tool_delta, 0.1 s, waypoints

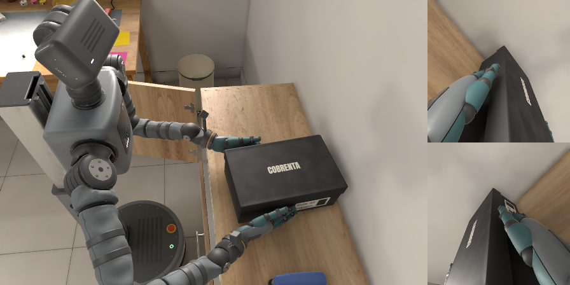R 150 813 419, 11 2 99, 98 17 -12, 28, tips 55 104 74, 26 141 100, 5 153 102, -18 145 97, -40 122 86. L 123 814 544, 51 3 -86, -85 -17 -50, 28, tips 56 -104 75, 26 -140 101, 5 -154 102, -17 -145 97, -40 -123 85. Camera 1714, 1 79 61, 100 -1 0

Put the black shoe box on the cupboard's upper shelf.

R500496506504499499499t500500500i500502498m499499501r500499500l500502498 L500504506499500499501t500500500i500498497m500501499r500501501l500500500
